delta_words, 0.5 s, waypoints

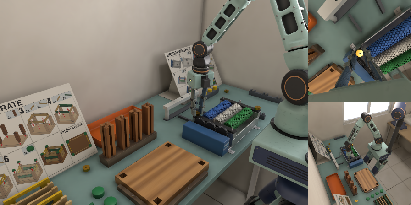R 194 543 1002, 0 100 0, 91 0 41, 25. Base. Camera 654, 0 45 89, 100 0 0

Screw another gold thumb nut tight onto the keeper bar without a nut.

R near 1 cw 7 close 10
